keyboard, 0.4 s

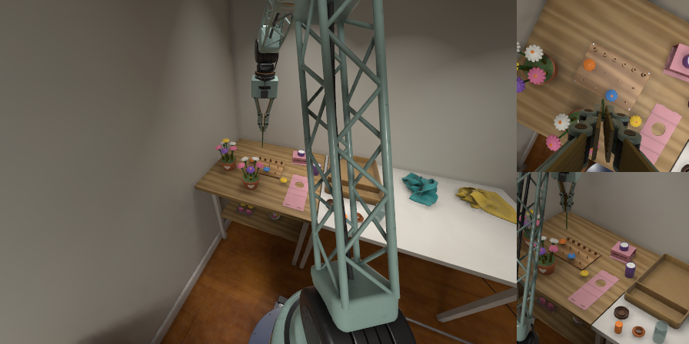R 25 410 873, -2 100 4, 100 2 -2, 4. Base. Head -28 40. Camera 740, 0 64 77, 100 0 0

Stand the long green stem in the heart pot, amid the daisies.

> a46 r7 s75 x4
